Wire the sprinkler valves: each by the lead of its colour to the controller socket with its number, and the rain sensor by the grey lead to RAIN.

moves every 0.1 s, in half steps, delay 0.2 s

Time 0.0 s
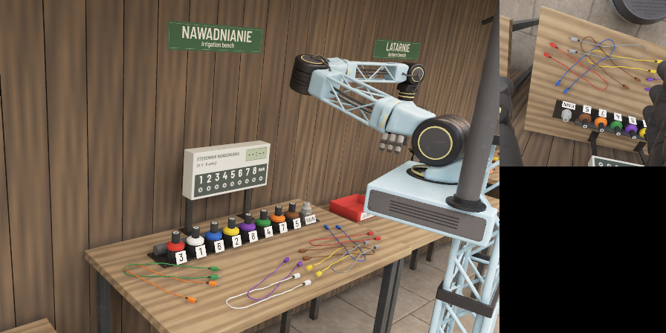C515 R654595710501600500443501418152t500408676i530590678m500590678r470590678e552531657

hold
Ri500503499r500503499
Ri500513494r500513494
Ri500520490r500520490
Ri500527483r500527483
Ri500521485r500521485
Ri500513490r500513490
Ri500507494r500507494
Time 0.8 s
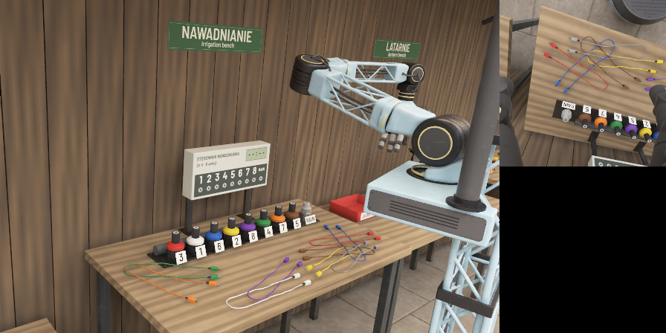C515 R654595710501600500443501418152t500407676i530618663m500590678r470618663e552531657

hold
hold
R489506492499496497500t500504500m500497500
R469516481495490493500t500507500m500493500
R446526469492482489500t500510500m500490500e444532448
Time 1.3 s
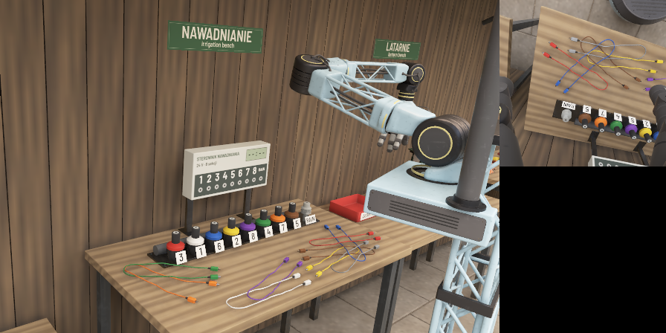C515 R654596709501600500444501417152t500408676i530625657m500589678r470625657e551531656

R430532461489476487500t500510499m500490499e430544431
R421538453485470485500t500509499m500490499e423554416
R415542448482466483500t500508500m500490500e422560404
R409546445480464482500t500507500m500490500e425562394
R406548443477462483500t500507500m500490500e432560389
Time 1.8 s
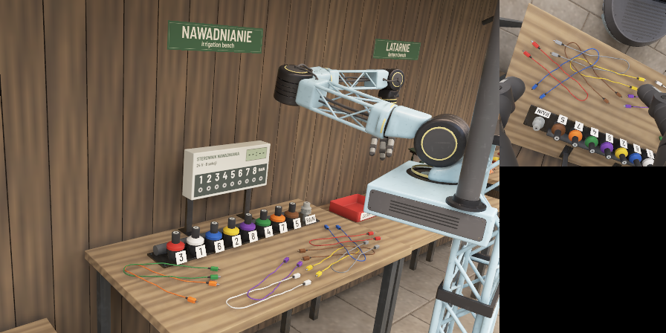C515 R637604699514599492464497407126t500423676i530625657m500572678r470625657e534542638

R404550442476460485500t500507500m500489500e439558384
R404550442475460487500t500507500m500489500e448550381
R403548444473460488500t500508500m500489500e456548383
R403548444472458489500t500508500m500489500e466540389
R404550442471458491500t500509499m500489497e473534393
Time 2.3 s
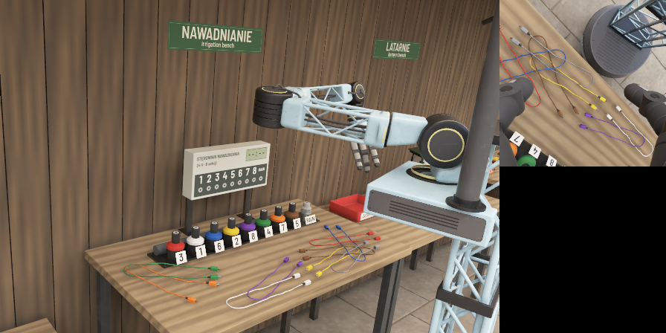C515 R613616684532593480496480402100t500433676i530625657m500556678r470625657e519557608

R404550442469458495500t500509500m500489492e479524398
R404548442468458496500t500509500m500489488e487522409
R403548444467458498500t500509500m500490486e491514416
R406550443466458500500t500509499m500490490e495508425
R404550442465460502500t500510495m500490495e496502430
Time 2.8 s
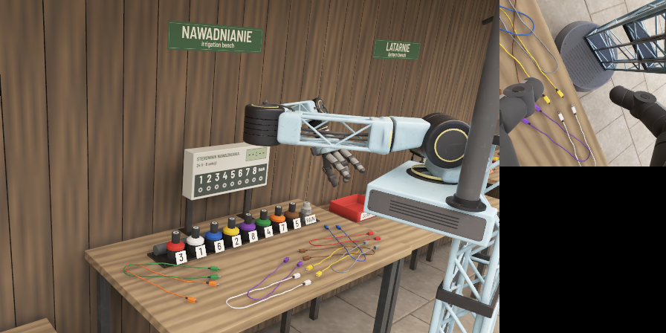C515 R589629669547583472529455416068t500445676i530625657m500537665r470625657e514564582

R406546443466460504500t500511490m500490499e499494438
R406552443465460506500t500511486m500494500e501498444
R404548442466460509500t500510486m500495499e501492446
R404548442466462509500t500509491e502490454
R407550441467462512500t500508496e503490461
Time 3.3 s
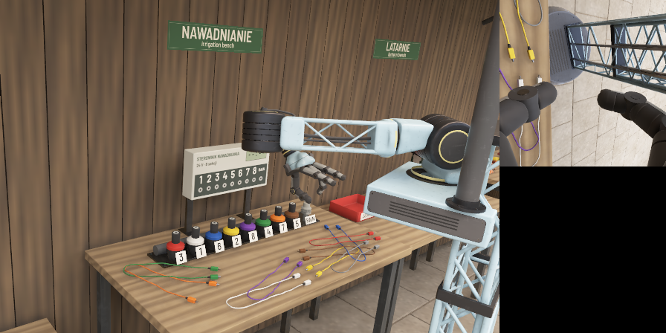C515 R568640655556576467553436445041t500461664i530625657m500525661r470625657e514565568

R406548443467462514500t500506499e503488470
R406548443467464514500t500505501e502488474
R407548441468464517500t500503501e502488479
R407548441470464518500t500504499i500497503m500495498r500497503e501490478
R407548441470464518500t500501500i500500501m500500501r500500501e501492480
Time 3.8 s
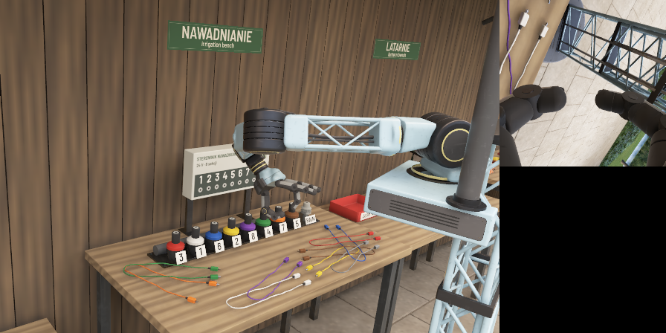C515 R541654638562571465573432491028t500472658i530625657m500523660r470625657e515562557

R405546440472464519500t500501500m500498500e501492485
R406548443473464522500t500501500m500502501e500496487
R406548443474464523500t500501500i500501499r500501499e500498487
R407548441477466522500e499504488
R407546441479466523500
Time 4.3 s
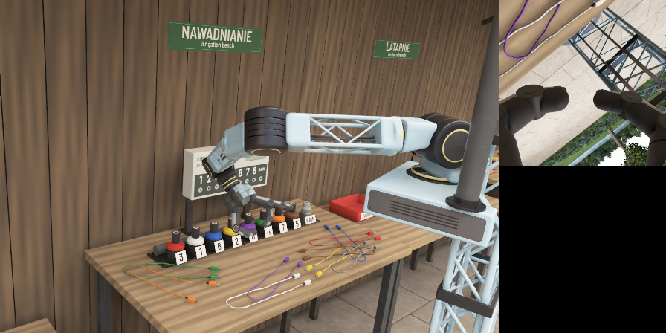C515 R517666623562572468579447532025t500474658i530623658m500522660r470623658e515562553

R408548439479466523500i500502498m500501500r500502498
R407548441482466522500
R408550442483466523500e503524486
R408550442485466524500
R410552443486466522500
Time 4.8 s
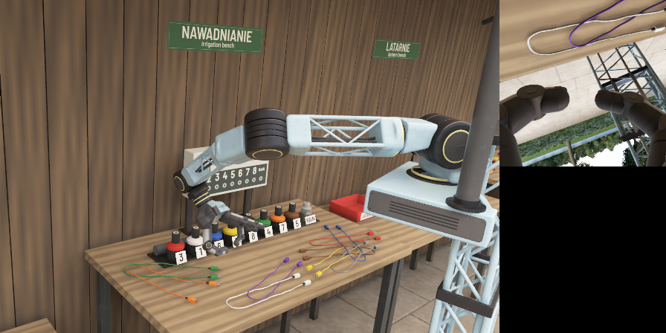C515 R494678608558577473571469563026t500474658i530623659m500523660r470623659e516565551

R413554447489468521500
R418558450490472519500e504536502
R429558455492474519500e504540500
R445560464493478517500e503546504
R462558478495484513500
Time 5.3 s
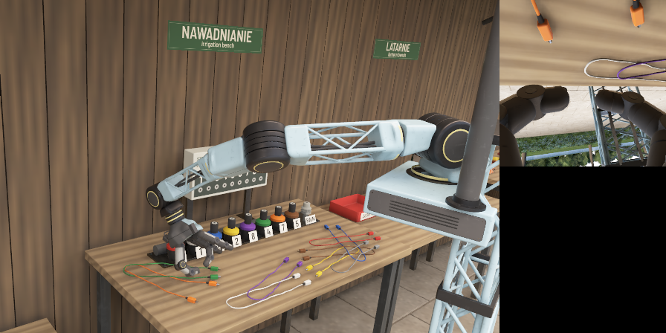C515 R472692594552583480553486583026t500474658i530623659m500523660r470623659e516574551

R482556491497490510500
R496540500499494506500
R501520503
hold
hold
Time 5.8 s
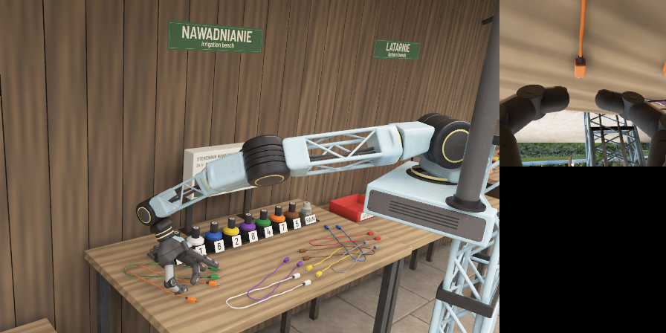C515 R467703590548586483546492589026t500474658i530623659m500523660r470623659e517581553

hold
R499518502
R499534502
R501546503500498500500
R499540502
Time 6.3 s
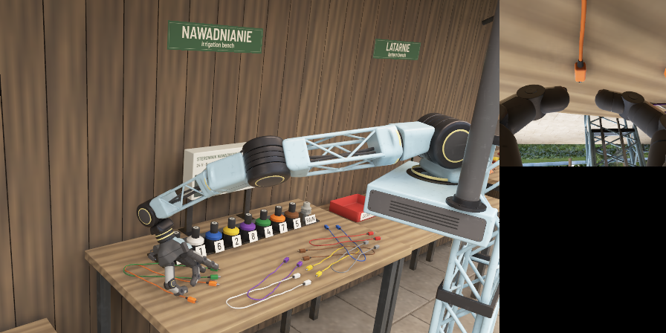C515 R467707590548586483546492588026t500474658i530623659m500523660r470623659e517584554

R502532501
R500518500
R500508500
hold
R502500501i500503497
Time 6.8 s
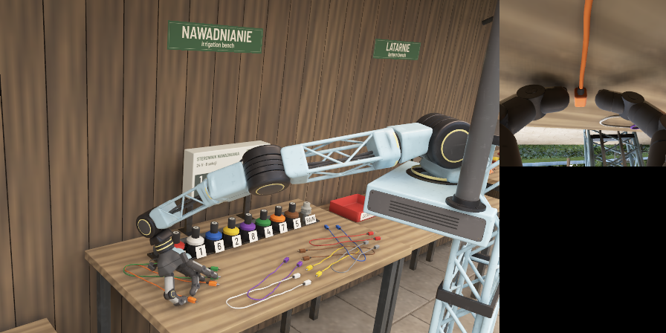C515 R467713591548586483545492589026t500474658i530623659m500523660r470623659e518589557

Ri500502498
Ri500504496
Rt500504500i500502498m500497500r500502498
Rt500505500m500495500
hold
Rt500504500m500495500
Rm500495500
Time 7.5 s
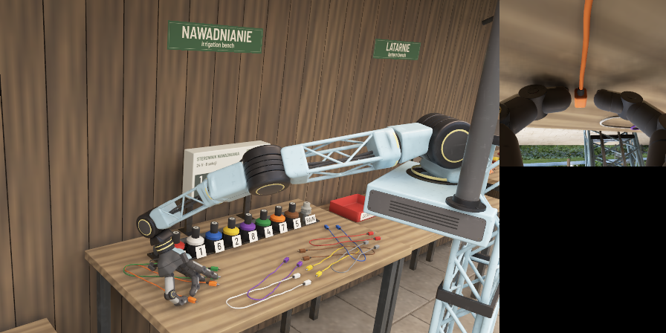C515 R467713591548586483545492589019t500477658i530622659m500520660r470622659e518589557

Rt500503500m500495500
Rt500503500m500495500
Rt500499500m500499500
Rt500506496i500500499m500489494r500501499
Rt500514492i500497502m500478486r500497502
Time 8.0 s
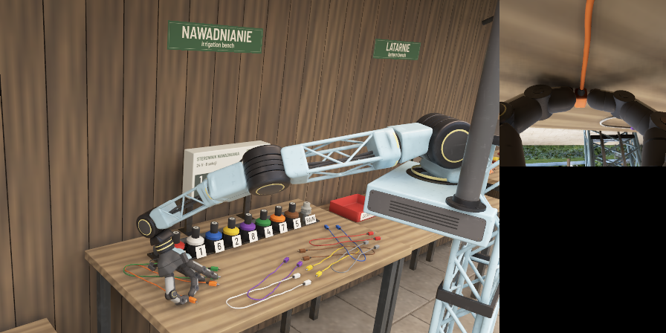C515 R467713591548586484545492589011t500480658i530622659m500515661r470622660e518589557

Rt500518489i500494505m500472481r500494505
Rt500518490i500492506r500493506
Ri500492506r500495504
Rt500518489i500492506r500495503
Rt500518489i500493505m500472481r500496503
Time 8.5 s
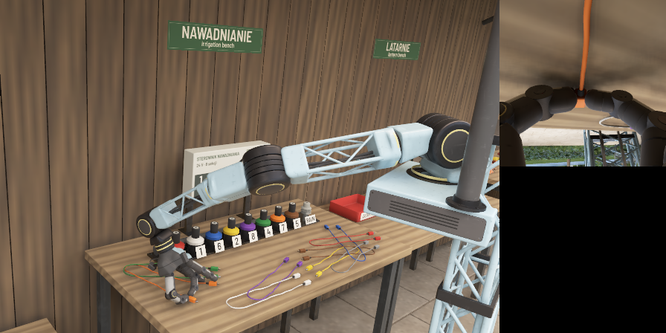C515 R467713591548586484545491589007t500482657i530617664m500512659r470613667e518589557

hold
Ri500493505r500501499
hold
R500504496
hold
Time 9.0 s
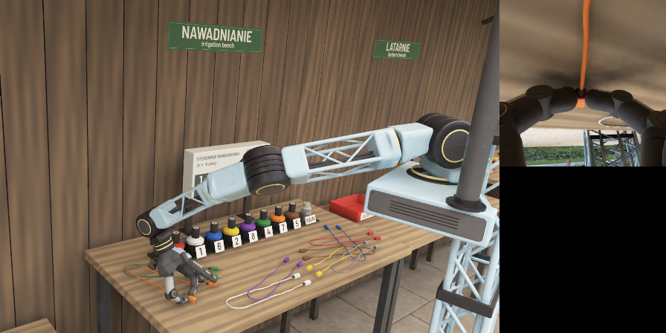C515 R467713591548586485545490589007t500482658i530614666m500512660r470605672e518589556

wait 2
R501500498
R502490496
R500476496e500480487
R499462497
R500462500
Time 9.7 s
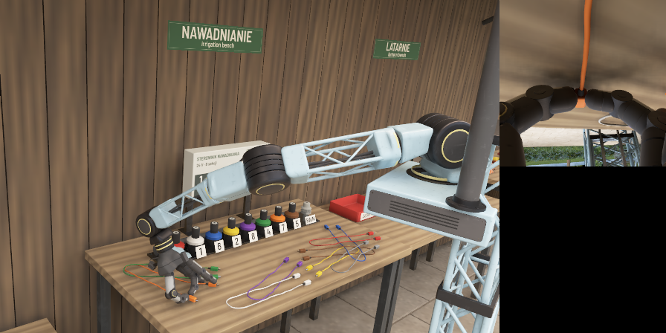C515 R467712591548586485545490589007t500482658i530609669m500512660r470603673e518587555

Rt500517490m500474483r500504497
R502494501t500514492i500501499m500478487r500503498
Rt500511495i500499500m500483491r500502499
Rt500509495i500502499m500486492r500503498
R500494500i500505497r500504497
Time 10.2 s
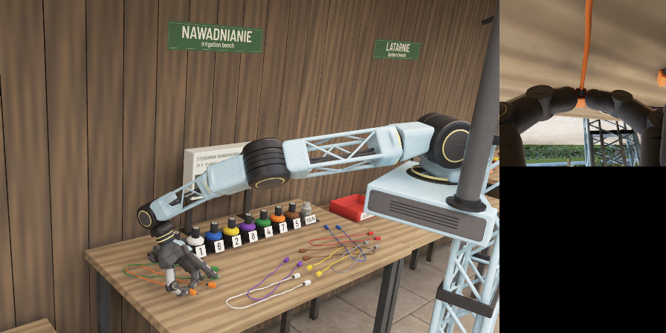C515 R467706591548586483545492589007t500482658i530603673m500512660r470602674e517583553

R500472500503500499500r500504497
R499442502506500497500
R500410509512500495500t500510495i500503498m500484491e500450462
R498390517518498492500i500503498r500507496e502446458
R497374528522498489500t500512493m500481489e502448462
